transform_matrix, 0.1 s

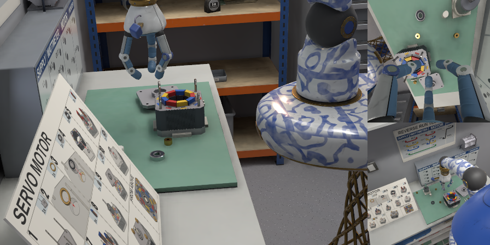R 469 29 165, 0 1 -100, 75 -66 -1, 37, tips 0 -26 146, 23 13 147, -23 13 146. Base. Camera 451 1180 583, -4 -90 -43, -100 7 -5
matrix: 0.664 0.748 -0.004 0.469 0.748 -0.664 0.010 0.029 0.005 -0.009 -1.000 0.165; gripper: 0.037; thumb: 0.000 -0.026 0.146; index: 0.023 0.013 0.147; middle: -0.023 0.013 0.146
base: 0.000 0.000 0.000

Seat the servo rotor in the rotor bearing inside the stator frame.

matrix: 0.670 0.742 -0.004 0.509 0.742 -0.670 0.010 0.066 0.005 -0.009 -1.000 0.164
